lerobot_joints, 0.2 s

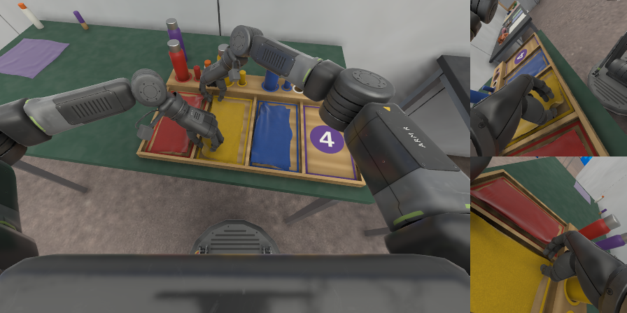R joints 83 4 -83 49 102 -59 -45, 590 75 841, 0 0 -100, 15 99 0, 21, tips 15 29 124, 24 65 125, 6 65 125, -10 40 64, -22 40 58. L joints 78 47 -84 110 101 -58 -43, 389 88 842, 0 0 -100, 15 99 0, 21, tips 15 -29 124, 24 -65 125, 6 -65 125, -10 -40 66, -21 -39 60. Torso joints 244. Base. Head 0 57. Camera 104 1 1313, 46 0 -89, 0 -100 0
{"right_j1.pos": 83.3, "right_j2.pos": 4.3, "right_j3.pos": -82.8, "right_j4.pos": 48.7, "right_j5.pos": 102.3, "right_j6.pos": -58.6, "right_j7.pos": -45.1, "right_grip.pos": 22, "right_thumb_x.pos": 15.1, "right_thumb_y.pos": 29.2, "right_thumb_z.pos": 124.1, "right_index_x.pos": 23.6, "right_index_y.pos": 64.8, "right_index_z.pos": 125.3, "right_middle_x.pos": 6.2, "right_middle_y.pos": 65.0, "right_middle_z.pos": 125.2, "right_ring_x.pos": -9.6, "right_ring_y.pos": 40.4, "right_ring_z.pos": 64.3, "right_little_x.pos": -21.6, "right_little_y.pos": 40.0, "right_little_z.pos": 57.7, "left_j1.pos": 78.2, "left_j2.pos": 47.0, "left_j3.pos": -84.4, "left_j4.pos": 110.4, "left_j5.pos": 101.4, "left_j6.pos": -58.5, "left_j7.pos": -42.9, "left_grip.pos": 21, "left_thumb_x.pos": 15.1, "left_thumb_y.pos": -29.2, "left_thumb_z.pos": 124.2, "left_index_x.pos": 23.7, "left_index_y.pos": -64.7, "left_index_z.pos": 125.2, "left_middle_x.pos": 6.0, "left_middle_y.pos": -65.0, "left_middle_z.pos": 125.0, "left_ring_x.pos": -9.9, "left_ring_y.pos": -40.0, "left_ring_z.pos": 65.7, "left_little_x.pos": -21.3, "left_little_y.pos": -39.3, "left_little_z.pos": 59.8, "t1.pos": 243.8, "forward.pos": 0.0, "left.pos": 0.0, "turn_left.pos": 0.0, "pan.pos": 0.0, "tilt.pos": 57.3}

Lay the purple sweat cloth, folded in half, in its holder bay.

{"right_j1.pos": 84.3, "right_j2.pos": 3.1, "right_j3.pos": -84.5, "right_j4.pos": 47.2, "right_j5.pos": 104.4, "right_j6.pos": -58.1, "right_j7.pos": -45.5, "right_grip.pos": 21, "right_thumb_x.pos": 14.6, "right_thumb_y.pos": 28.9, "right_thumb_z.pos": 124.3, "right_index_x.pos": 23.5, "right_index_y.pos": 64.6, "right_index_z.pos": 125.1, "right_middle_x.pos": 6.1, "right_middle_y.pos": 65.2, "right_middle_z.pos": 125.2, "right_ring_x.pos": -9.6, "right_ring_y.pos": 40.4, "right_ring_z.pos": 65.2, "right_little_x.pos": -21.4, "right_little_y.pos": 40.0, "right_little_z.pos": 58.3, "left_j1.pos": 78.3, "left_j2.pos": 47.8, "left_j3.pos": -84.1, "left_j4.pos": 110.3, "left_j5.pos": 102.2, "left_j6.pos": -59.0, "left_j7.pos": -43.8, "left_grip.pos": 21, "left_thumb_x.pos": 14.5, "left_thumb_y.pos": -28.6, "left_thumb_z.pos": 124.7, "left_index_x.pos": 23.6, "left_index_y.pos": -65.1, "left_index_z.pos": 124.8, "left_middle_x.pos": 6.1, "left_middle_y.pos": -64.4, "left_middle_z.pos": 125.0, "left_ring_x.pos": -10.0, "left_ring_y.pos": -40.0, "left_ring_z.pos": 65.9, "left_little_x.pos": -20.9, "left_little_y.pos": -39.3, "left_little_z.pos": 59.3, "t1.pos": 244.6, "forward.pos": 0.0, "left.pos": 0.1, "turn_left.pos": 0.0, "pan.pos": 0.0, "tilt.pos": 57.3}
